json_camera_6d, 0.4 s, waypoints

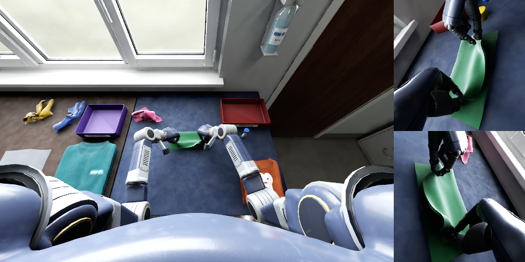R 38 51 828, 0 50 87, -75 -58 33, 0, tips 18 38 124, 16 55 126, 6 45 62, -10 43 56, -22 42 51. L -131 66 819, 0 49 87, -72 60 -34, 0, tips 14 -50 123, 15 -64 125, 7 -45 63, -10 -43 56, -22 -42 51. Base. Head 0 60. Camera 777, 0 -50 -87
{"right": {"position": [0.038, 0.051, 0.828], "rotation": [-0.666, 0.647, -0.370, -0.746, -0.578, 0.332], "gripper": 0.000, "thumb": [0.018, 0.038, 0.124], "index": [0.016, 0.055, 0.126], "middle": [0.006, 0.045, 0.062], "ring": [-0.010, 0.043, 0.056], "little": [-0.022, 0.042, 0.051]}, "left": {"position": [-0.131, 0.066, 0.819], "rotation": [0.693, 0.628, -0.355, -0.721, 0.602, -0.342], "gripper": 0.000, "thumb": [0.014, -0.050, 0.123], "index": [0.015, -0.064, 0.125], "middle": [0.007, -0.045, 0.063], "ring": [-0.010, -0.043, 0.056], "little": [-0.022, -0.042, 0.051]}, "base": [0.000, 0.000, 0.000], "head": [0.001, 1.051]}

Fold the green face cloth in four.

{"right": {"position": [0.040, 0.053, 0.828], "rotation": [-0.670, 0.646, -0.367, -0.743, -0.579, 0.337], "gripper": 0.000, "thumb": [0.017, 0.044, 0.119], "index": [0.018, 0.048, 0.120], "middle": [0.006, 0.044, 0.067], "ring": [-0.010, 0.041, 0.061], "little": [-0.021, 0.040, 0.055]}, "left": {"position": [-0.133, 0.070, 0.821], "rotation": [0.694, 0.628, -0.352, -0.720, 0.601, -0.347], "gripper": 0.000, "thumb": [0.017, -0.046, 0.120], "index": [0.017, -0.053, 0.120], "middle": [0.007, -0.045, 0.067], "ring": [-0.010, -0.041, 0.062], "little": [-0.022, -0.041, 0.055]}, "base": [0.000, 0.000, 0.000], "head": [0.001, 1.050]}
